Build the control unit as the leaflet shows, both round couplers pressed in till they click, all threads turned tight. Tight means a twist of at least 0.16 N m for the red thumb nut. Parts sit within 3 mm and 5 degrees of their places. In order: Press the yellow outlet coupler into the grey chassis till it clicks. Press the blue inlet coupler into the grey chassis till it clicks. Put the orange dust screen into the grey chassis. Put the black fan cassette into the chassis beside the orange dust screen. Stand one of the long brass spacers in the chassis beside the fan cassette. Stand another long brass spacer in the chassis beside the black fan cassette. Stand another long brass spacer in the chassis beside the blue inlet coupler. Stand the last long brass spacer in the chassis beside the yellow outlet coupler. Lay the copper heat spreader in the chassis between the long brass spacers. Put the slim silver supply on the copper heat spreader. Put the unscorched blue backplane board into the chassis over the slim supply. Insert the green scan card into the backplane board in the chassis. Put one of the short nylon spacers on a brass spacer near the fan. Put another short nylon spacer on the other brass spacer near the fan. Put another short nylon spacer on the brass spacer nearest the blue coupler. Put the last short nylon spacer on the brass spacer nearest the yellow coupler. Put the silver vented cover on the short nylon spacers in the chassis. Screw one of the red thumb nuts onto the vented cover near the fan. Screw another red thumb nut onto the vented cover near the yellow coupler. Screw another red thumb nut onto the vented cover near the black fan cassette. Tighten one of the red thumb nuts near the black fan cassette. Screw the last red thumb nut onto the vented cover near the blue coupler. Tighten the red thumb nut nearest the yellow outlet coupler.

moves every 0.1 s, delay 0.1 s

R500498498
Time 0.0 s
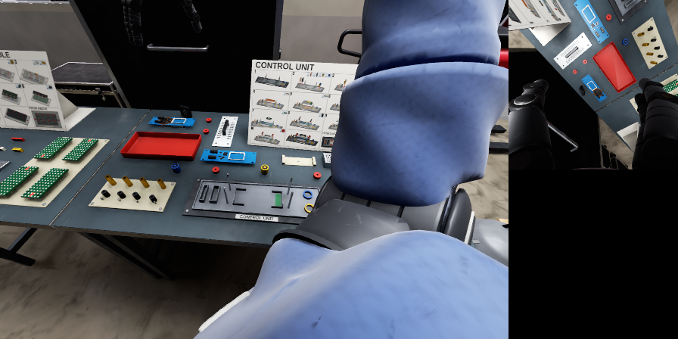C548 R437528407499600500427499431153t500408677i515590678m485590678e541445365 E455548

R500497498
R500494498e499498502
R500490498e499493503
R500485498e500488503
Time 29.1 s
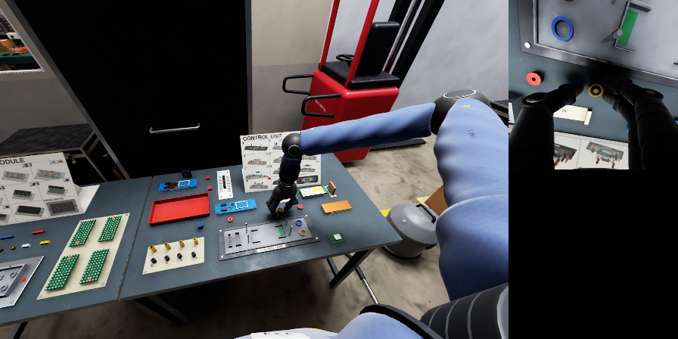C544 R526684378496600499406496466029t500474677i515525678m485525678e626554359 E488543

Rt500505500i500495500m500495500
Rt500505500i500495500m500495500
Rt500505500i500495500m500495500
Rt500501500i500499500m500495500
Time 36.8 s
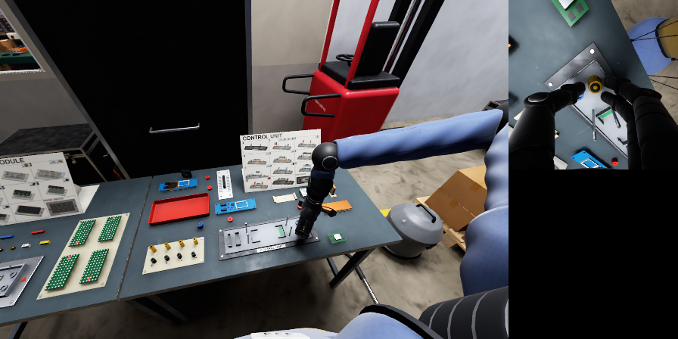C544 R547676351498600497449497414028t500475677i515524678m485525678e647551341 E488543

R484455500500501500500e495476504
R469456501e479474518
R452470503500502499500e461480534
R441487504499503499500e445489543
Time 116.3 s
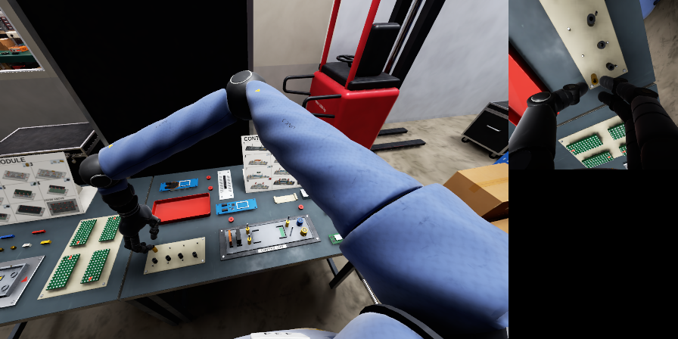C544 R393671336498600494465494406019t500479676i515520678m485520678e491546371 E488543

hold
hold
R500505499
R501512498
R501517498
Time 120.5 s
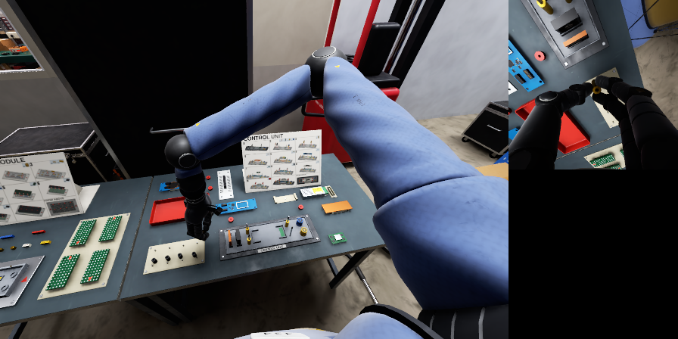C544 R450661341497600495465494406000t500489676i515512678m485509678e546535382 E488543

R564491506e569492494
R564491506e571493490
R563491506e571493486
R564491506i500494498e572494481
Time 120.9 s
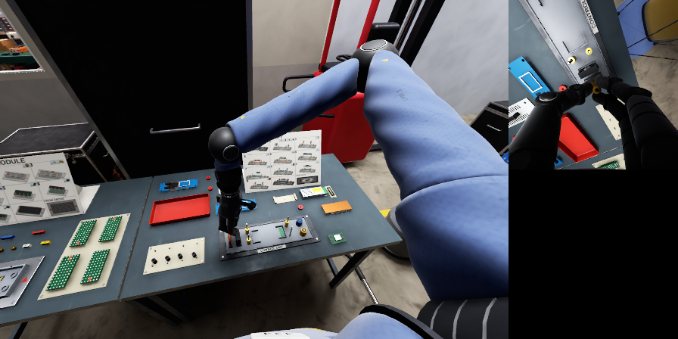C544 R477657343497600494465494406000t500489676i515512678m485509678e574531379 E488543

R564491506e574494477
R564491506e575496472
R562491506e573497468
R559493506i500496499m500499500e568500465
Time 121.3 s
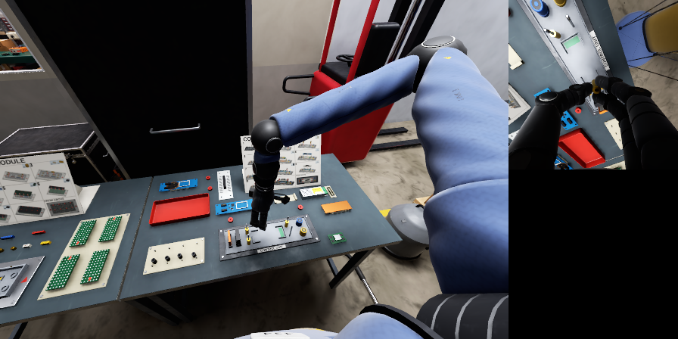C544 R504654346497600494465494406000t500489676i515512678m485509678e605529368 E488543

R554495506i500495498e561502465
R544502504e549506470
R531507503t500504498m500498499e535509478
R517510501e520509488
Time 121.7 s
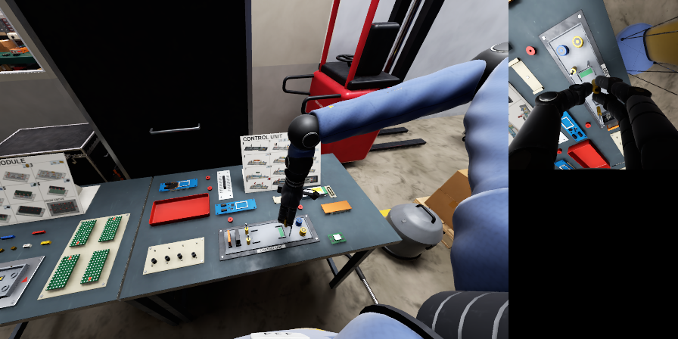C544 R528653348497600494465493406000t500489676i515512678m485509678e632530352 E488543

R506508500500500499500t500503499i500496499m500499500
R501505499
Ri500496498
hold
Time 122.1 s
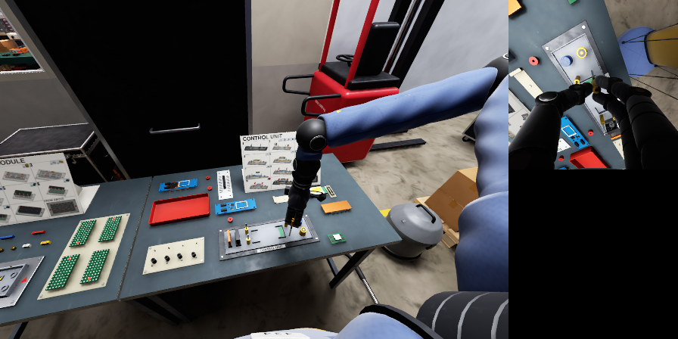C544 R532656349498600494465493406000t500488676i515512678m485509678e633532351 E488543

hold
hold
hold
R497498499
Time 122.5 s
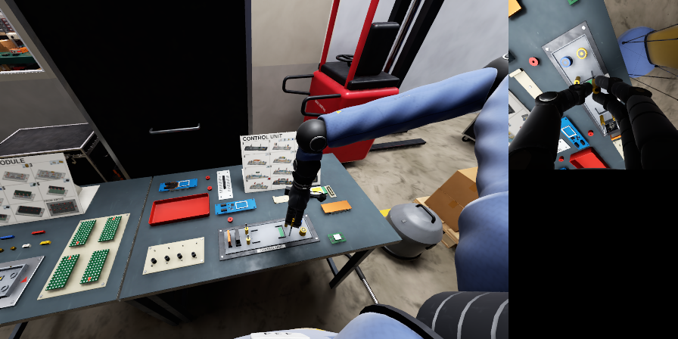C544 R532657349498600494465494406000t500488677i515512678m485509678e633532351 E488543

hold
hold
hold
R500503499
R500507500
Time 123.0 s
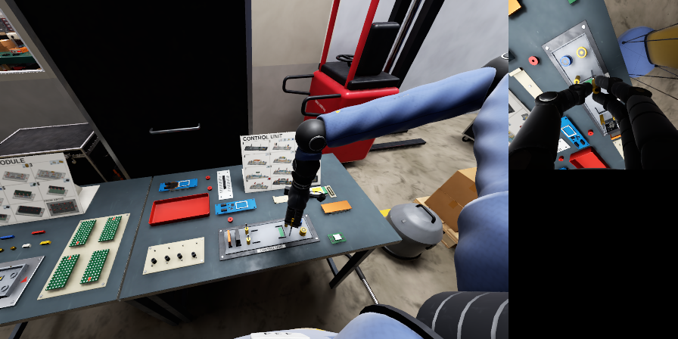C544 R531656349498600494465494406000t500488677i515512678m485509678e633531352 E488543

R500508500
R500507500
R499506499
R499507499
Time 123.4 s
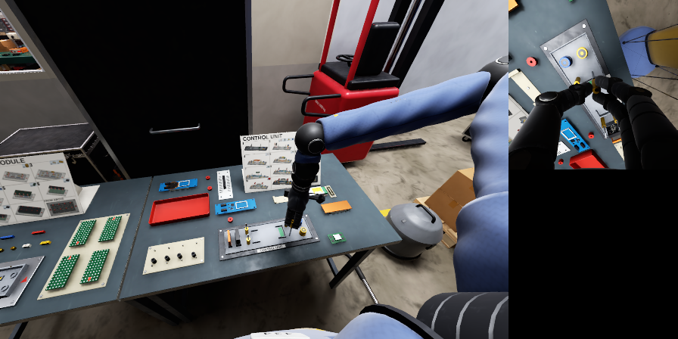C544 R532660349498600494465493406000t500488677i515512678m485509678e633534352 E488543

R499511499
R499516498
R499519499e502513501
R499520499e499512502
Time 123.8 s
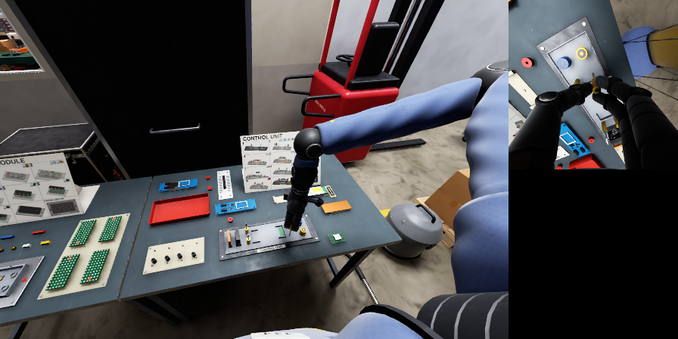C544 R532665349498600494465493406000t500488677i515512678m485509678e632537353 E488543

R499520499e501513501
R499519499i500497500m500498499e502514500
R499518499t500504498i500497499e501514500
R499514499t500503499i500497499e501509500
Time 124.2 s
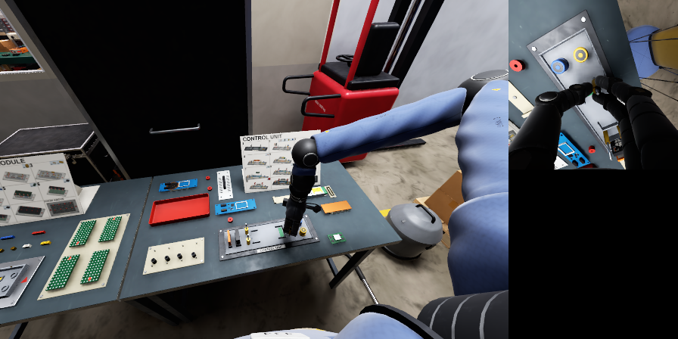C544 R532674349498600494465493406000t500488676i515512678m485509678e631543355 E488543

R499509499e502507499
R499505499i500496499
R499502499
hold
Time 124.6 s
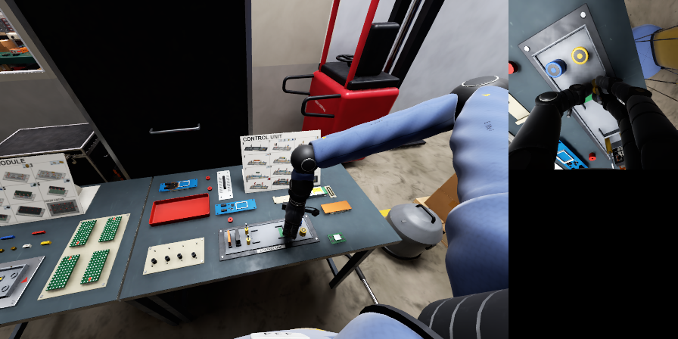C544 R532680349498600494465493406000t500489676i515512678m485508678e630546356 E488543

hold
Ri500497499m500499500
Rt500501500i500499500m500499500
Rt500499500i500501500m500501500
Rt500498500i500502500m500502500
Rt500496500i500503500m500504500
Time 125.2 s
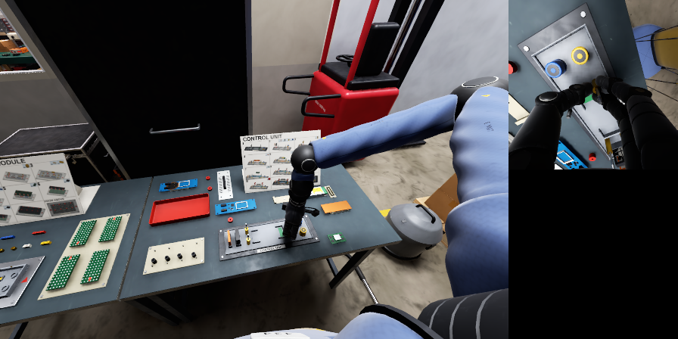C544 R532680349498600494465494406001t500488677i515513678m485509678e630546356 E488543

Rt500495500i500504500m500505500
Ri500505500m500507500
Rm500505500
Rt500499500i500501500
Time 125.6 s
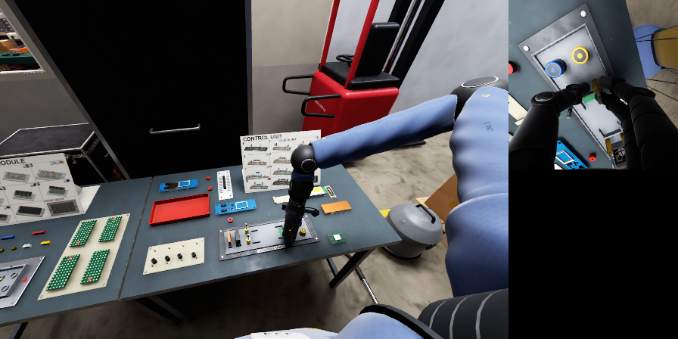C544 R532680349498600494465494406011t500483677i515518678m485515678e630546356 E488543

Ri500498500m500501500
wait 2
R499491499
R499482498
R499473498
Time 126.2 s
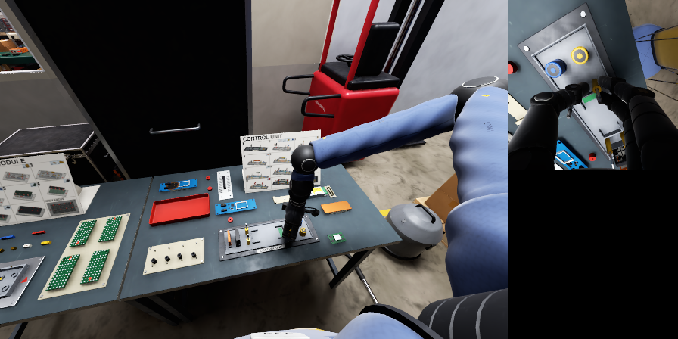C544 R532679349498600494465494406012t500482677i515517678m485517678e630546355 E488543

R499468499
R500465500e508478492
R504465502500499500500t500496500i500504500m500504500
R520471511500495500500t500487500i500512500m500512500
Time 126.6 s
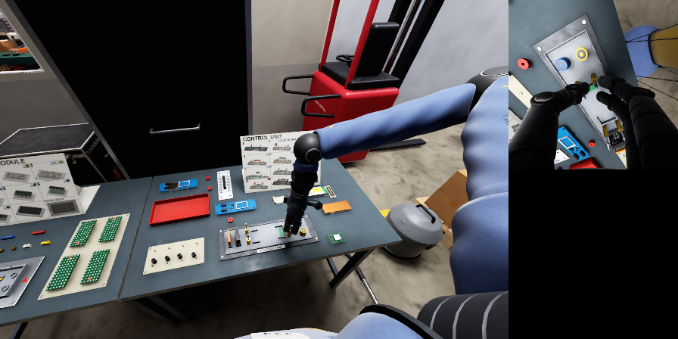C544 R532667349498600494465494406012t500482677i515517678m485517678e632538353 E488543

R538481521501490499500t500480500i500520500m500520500
R551494528501488499500m500516500e543500462
R555505530501487499500e541505462
R556510532502486499500e537509463
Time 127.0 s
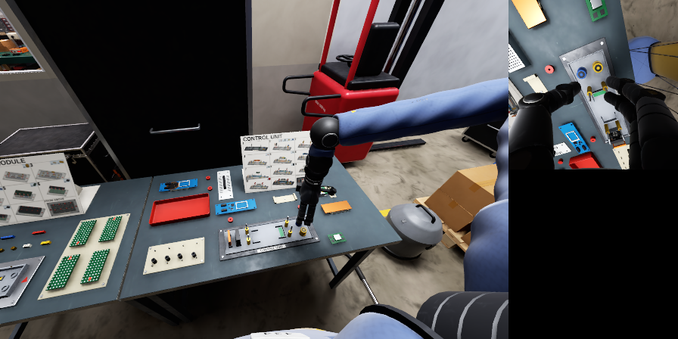C544 R546659357498600495477495403047t500464677i515534679m485534678e646534341 E488543

R556510532503486499500e533511464
R555510531503487499500e529511466
R556510531503487499500e525511468
R554511530503487499500e521512472
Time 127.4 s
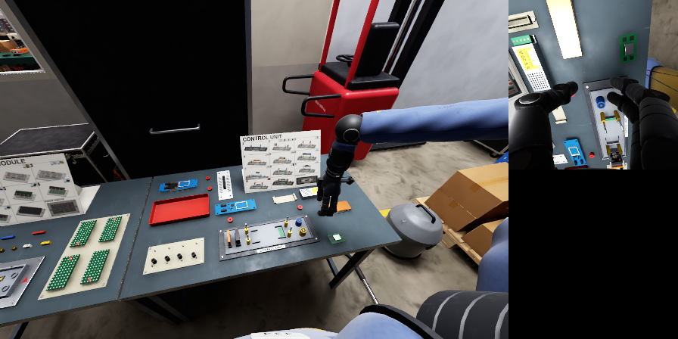C544 R570663370499600497496497400053t500462677i515537678m485537678e659538326 E488543

R548512527503488499500e516510478
R537515521502491499500e511507486
R527516515502493499500
R514514509
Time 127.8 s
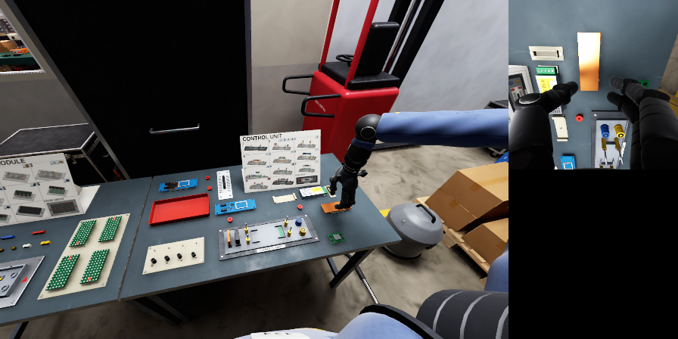C544 R590669381500600499513499401053t500462677i515537678m485537678e665541316 E488543

R505512503e502511498
R500505500
hold
hold
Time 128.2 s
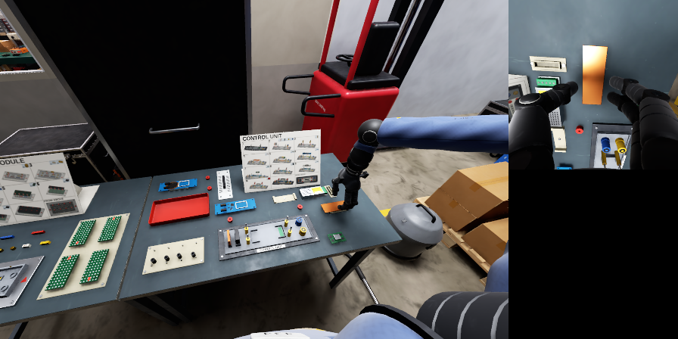C544 R595674384500600500516500401053t500462677i515537678m485537678e666544315 E488543

hold
R500505499500499500500
R501512500
R501517499
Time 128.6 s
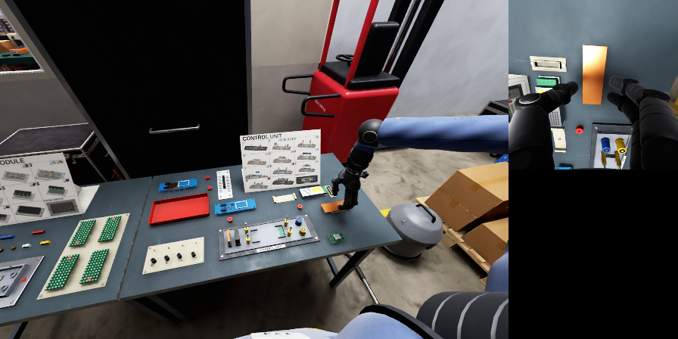C544 R595675384500600500517500401053t500462677i515537678m485537678e666544316 E488543

R500517499
R499514499e501515500
R499510499e502513499
R500505498
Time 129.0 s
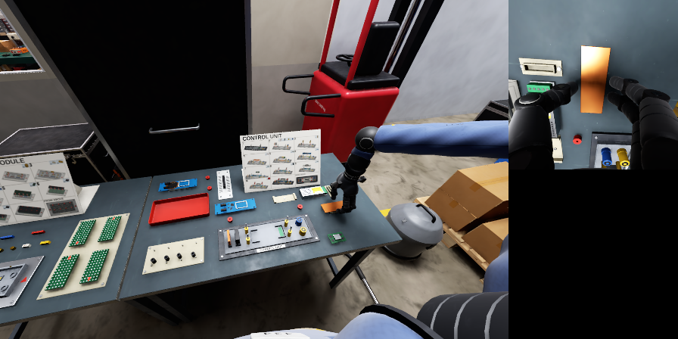C544 R595682384500600500517500401053t500462677i515537678m485537678e665547317 E488543

hold
hold
Rt500505500i500495500m500496500
Ri500494500m500495500
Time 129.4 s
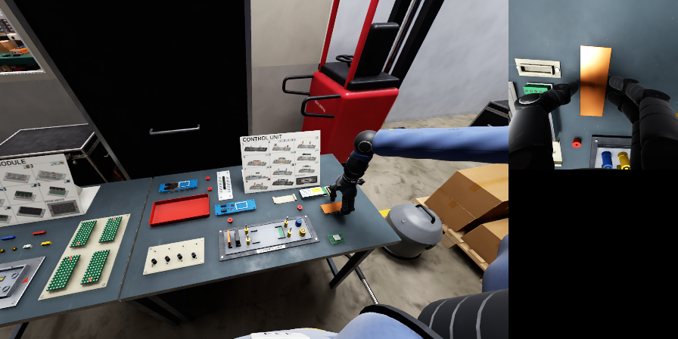C544 R595685384500600500517500401053t500462677i515537678m485537678e665550317 E488543

Rt500505500i500494500m500495500
Rt500505500i500494500m500495500
Rt500505500i500494500m500495500
Rt500505500i500499500m500495500
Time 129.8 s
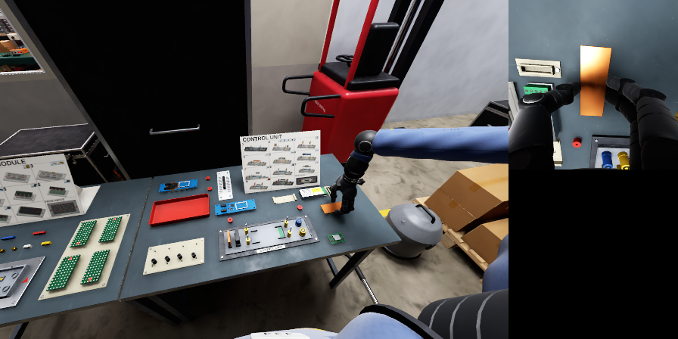C544 R595685384500600500517500401041t500468677i515531679m485531678e665550317 E488543

Rt500505500m500495500
R499499499t500505500m500495500
Rt500506500m500495500
Rt500506500m500494500
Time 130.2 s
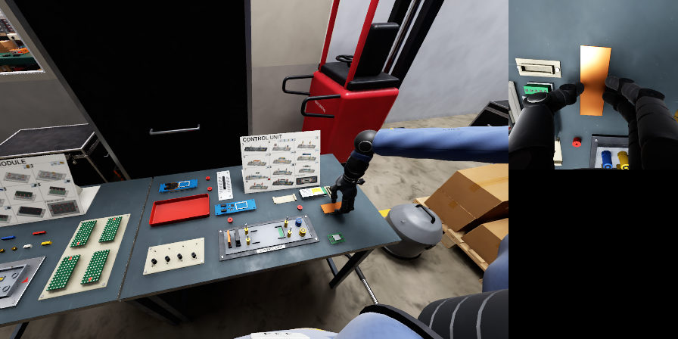C544 R595685384500600500517500401033t500473677i515530679m485528678e666550317 E488543

Rt500506500m500494500
Rt500505500m500499500
Rt500506497i500494498m500494498
Rt500512495i500490497m500489496
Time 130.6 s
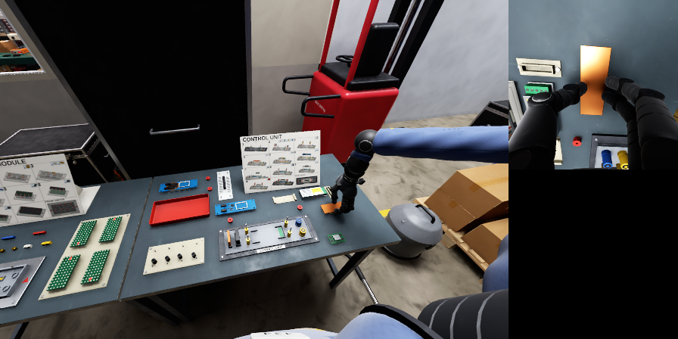C544 R595684384500600500517500401028t500478677i515530678m485527679e666550317 E488543

Rt500517493i500487496m500485495
Rt500517493
hold
R499499499
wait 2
R499498498
hold
R499497499
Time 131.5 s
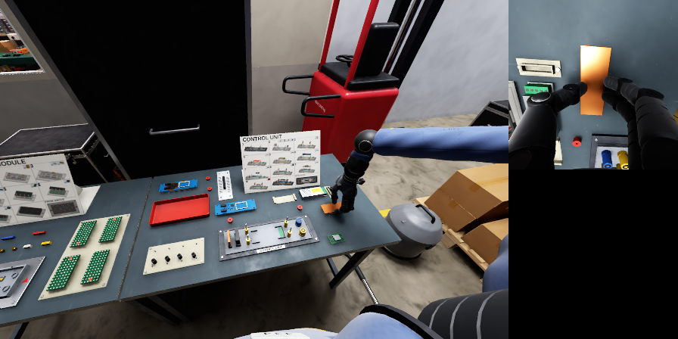C544 R595684384500600500517500401027t500478677i515527678m485527678e665550317 E488543

hold
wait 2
R499491499
R499484498
R495477497
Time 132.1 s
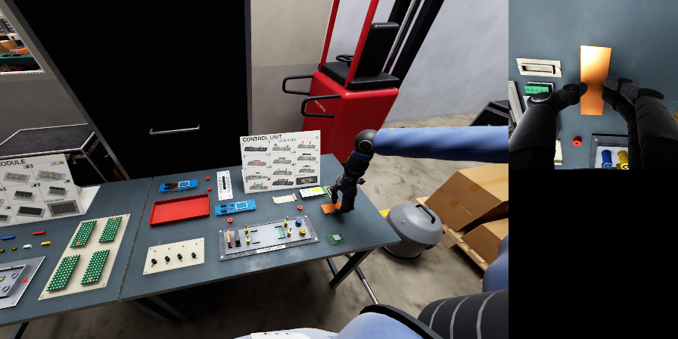C544 R595683384500600500517500401027t500478677i515527678m485527679e666550316 E488543

R488472494
R471470488
R456472481e490490515
R444477477e481490526
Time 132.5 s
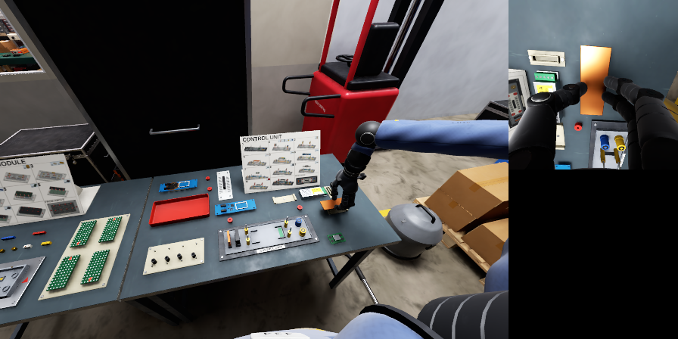C544 R589673382500600501517501401027t500478677i515527678m485527679e666548316 E488543

R440482476e477491531
R439485474e473492534
R441485474e470491535
R441485474e467492536
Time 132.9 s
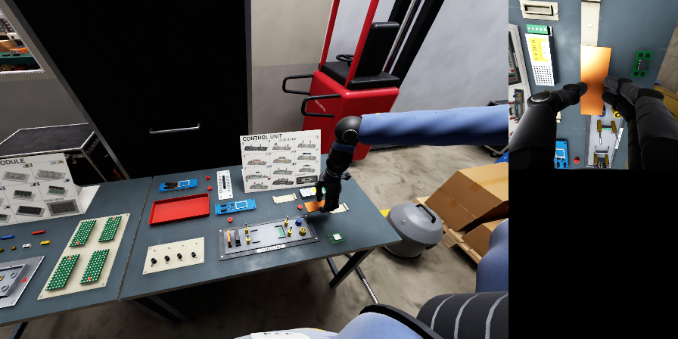C544 R566665372500600501517501401027t500478677i515527678m485527679e657542329 E488543

R439484474e462491538
R439485474e456492539
R439484475500500500500e452491539
R440484475e450490537
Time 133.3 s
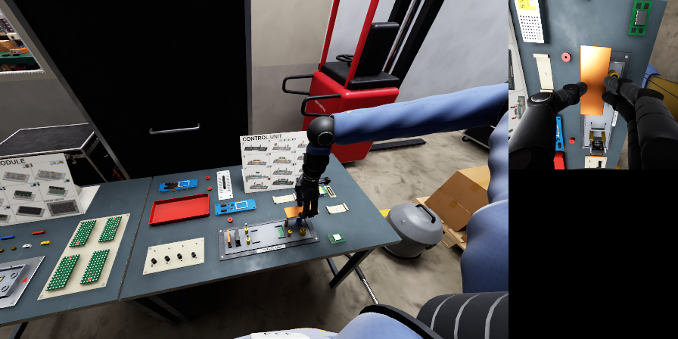C544 R541660363500600501517501401027t500478677i515527678m485527679e640538346 E488543

R441487475e444489536
R446499476e441484533
R453512480e446492528
R469527486e464512519
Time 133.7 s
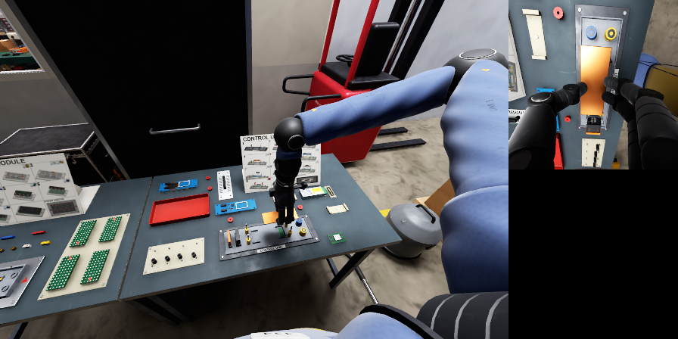C544 R517657353501600501517501401027t500478677i515527678m485527679e615532363 E488543

R485538493e483529511
R496540498e497533505
R500535499e501528502
R500523499e503521500
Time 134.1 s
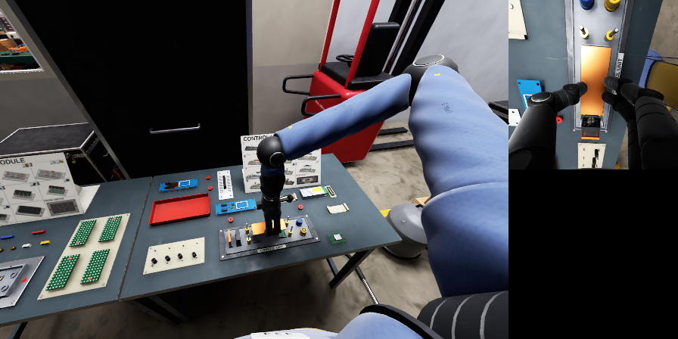C544 R509670350501600500517500401027t500478677i515527678m485527679e603540371 E488543

R499514498e502512500
R499505499
hold
hold
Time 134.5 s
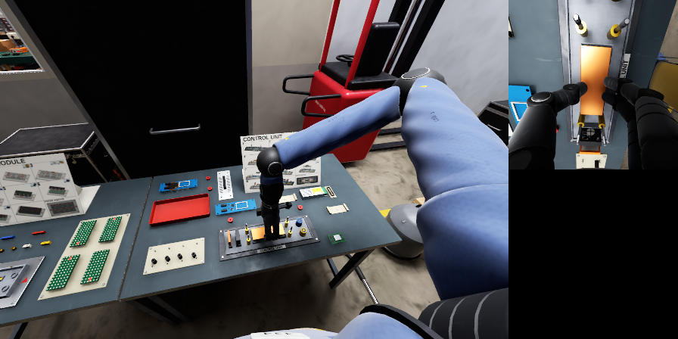C544 R508679350500600500517500401027t500478677i515527678m485527679e602546371 E488543

hold
hold
hold
R500501498
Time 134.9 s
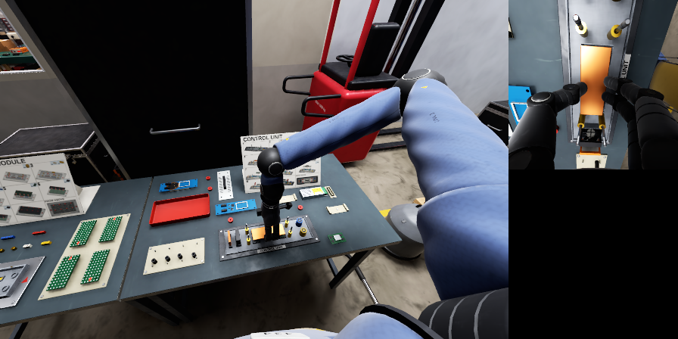C544 R509679350500600501517501401027t500478677i515527678m485527679e602546371 E488543

R500504497
R500505497
R500504498
R500504499
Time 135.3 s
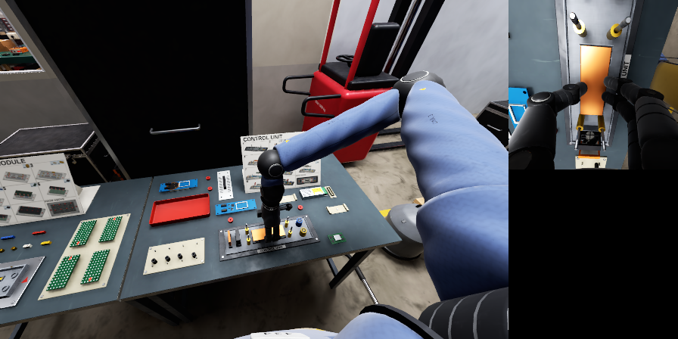C544 R509681349500600501517501401027t500478677i515527678m485527679e603547371 E488543

R499504499
R499503499
R499503499
hold
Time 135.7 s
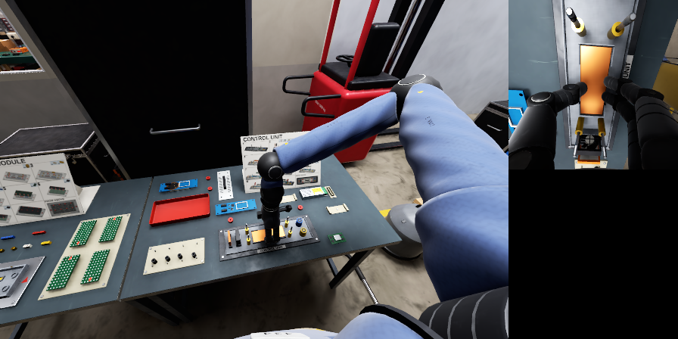C544 R509683349500600500517500401027t500478677i515527678m485527679e602549372 E488543

hold
R499498499500500500500
hold
R500499499t500516493
Rt500510496i500492498m500490497
Rt500498499i500500499m500499499
R499499499t500489500i500505501m500505500
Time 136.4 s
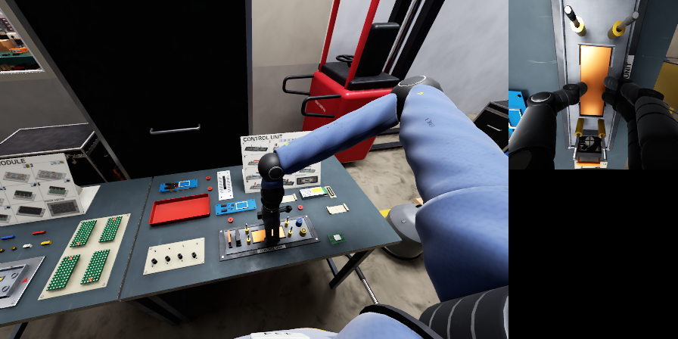C544 R509684349500600500517500401027t500478677i515527678m485527678e603550371 E488543

Rt500487500i500506501m500506500
Rm500506500
Rt500496500i500502500m500503500
hold
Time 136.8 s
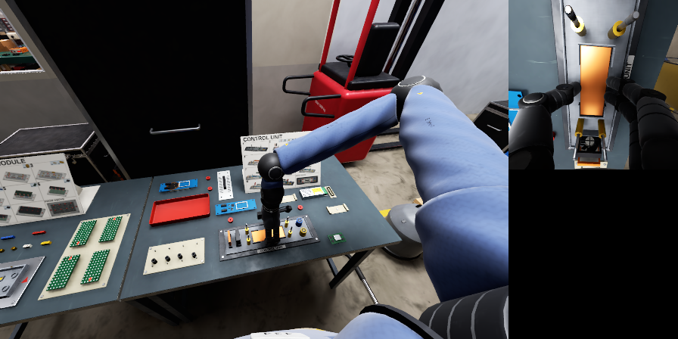C544 R509684350500600500517500401043t500466677i515532678m485532678e603550371 E488543

Rt500501500
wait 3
R499492499
R500483499
R501468500
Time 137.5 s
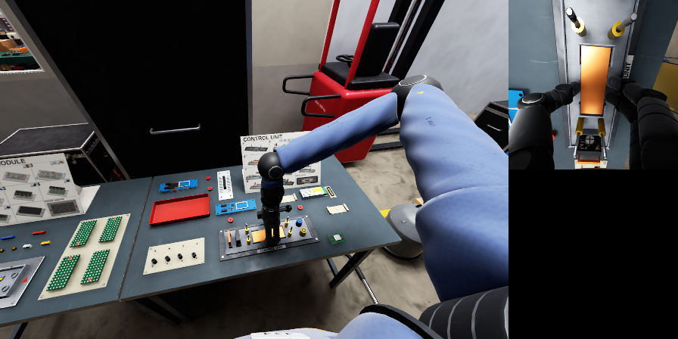C544 R509682350500600500517500401044t500466677i515532678m485533678e603549371 E488543

R505457503t500496500i500504500m500504500e517470491
R517456515t500493500i500507500m500506500e529465484
R529463526t500494500i500506500
R538475535
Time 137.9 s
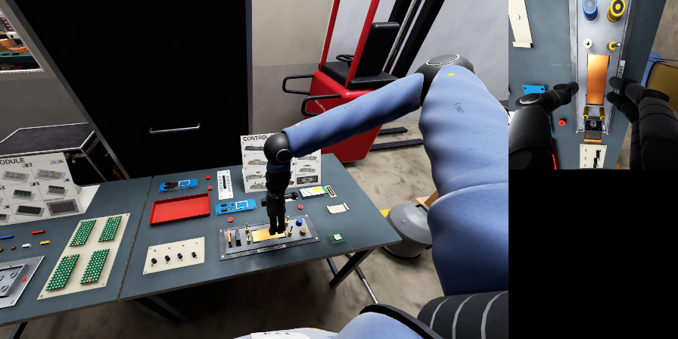C544 R514666354500600501517501401053t500461677i515537678m485537678e610538368 E488543

R543488539
R545495541m500501500e545499471
R544495542e538499473
R544495541e535500474
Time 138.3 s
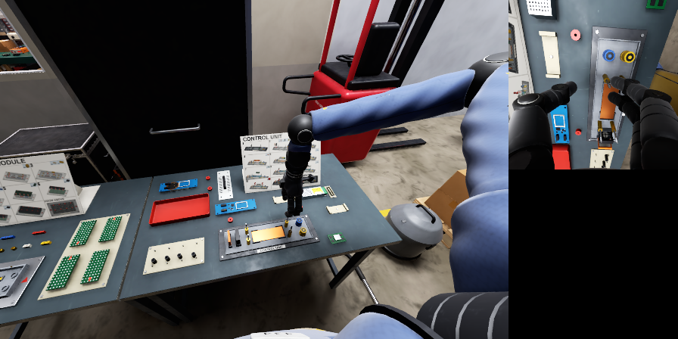C544 R532661371499600500517500401057t500460677i515539678m485539678e628533355 E488543

R544494541e531501476
R545495541e527501478
R545495541e522502481
R545497541e518503484
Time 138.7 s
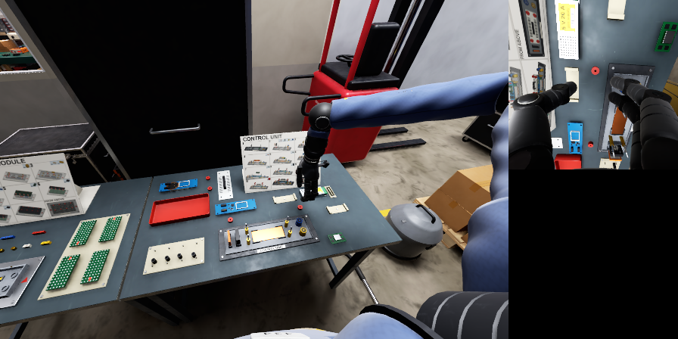C544 R552659388500600500517500401057t500460677i515539678m485539678e641533345 E488543

R543500539e513503488
R537511534e507506494
R527523525
R516529515
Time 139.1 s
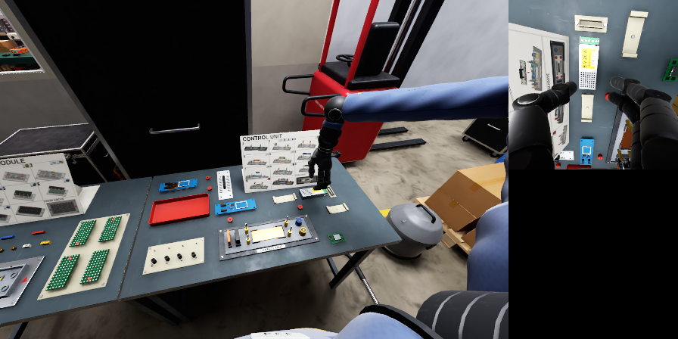C544 R569662404500600499517499401057t500460677i515539678m485539678e646534340 E488543

R508528506
R502521501
R499512499
R498504498
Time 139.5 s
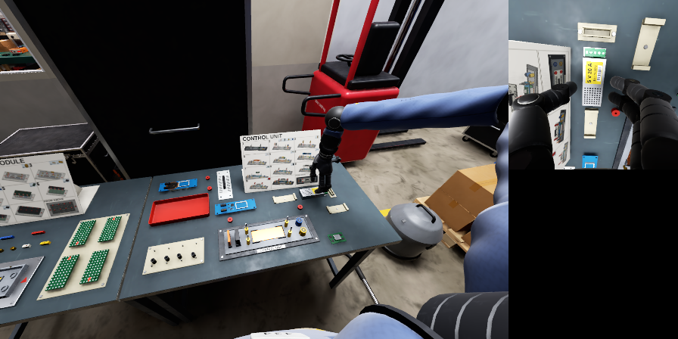C544 R573673406500600500517500401057t500460677i515539678m485539678e646539341 E488543

hold
hold
R499504499
R499510499
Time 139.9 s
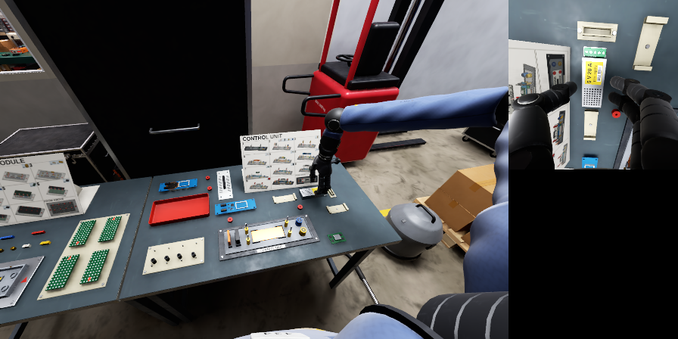C544 R573674407500600500517500401057t500460677i515539678m485539678e646540341 E488543

R499515499
R499516499e497507504
R499516499e495506505
R499514500
